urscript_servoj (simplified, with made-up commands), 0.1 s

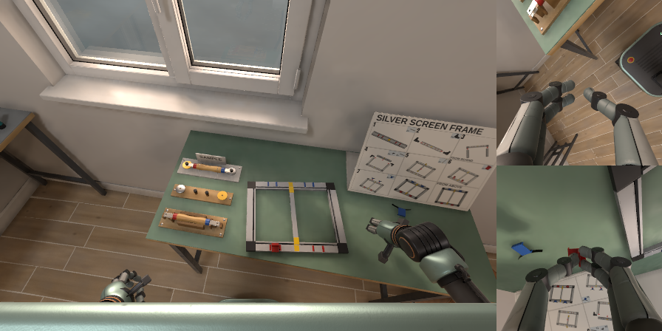R joints -30 38 112 18 -57 -38, 369 -412 70, 41 -13 -90, 50 86 10, 0, tips 0 -7 144, 12 7 146, -12 7 146. L joints -60 17 137 -6 -55 58, 203 297 102, 40 12 -91, -70 -61 -38, 12, tips 0 15 146, 12 -14 146, -12 -14 146. Torso joints 871. Base. Head 0 56. Camera 121 -1 801, 56 0 -83, 0 -100 0
right: servoj([-0.5153, 0.6705, 1.9614, 0.3059, -1.0020, -0.6658])
right: rq_move(255)
right: set_thumb([0.000, -0.007, 0.144])
right: set_index([0.012, 0.007, 0.146])
right: set_middle([-0.012, 0.007, 0.146])
left: servoj([-1.0502, 0.2909, 2.3853, -0.1007, -0.9567, 1.0075])
left: rq_move(230)
left: set_thumb([0.000, 0.015, 0.146])
left: set_index([0.012, -0.014, 0.146])
left: set_middle([-0.012, -0.014, 0.146])
set_torso([0.871])
set_base([0.000, 0.000, 0.0000])
set_head([0.0017, 0.9779])

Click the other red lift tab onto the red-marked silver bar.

right: servoj([-0.5241, 0.4660, 2.0477, 0.1461, -1.0925, -0.4489])
right: set_thumb([0.000, 0.012, 0.134])
right: set_index([0.012, -0.006, 0.140])
right: set_middle([-0.012, -0.007, 0.139])
left: servoj([-1.0495, 0.2923, 2.3848, -0.0997, -0.9568, 1.0082])
left: set_thumb([0.000, 0.014, 0.145])
set_base([0.000, 0.000, -0.0001])
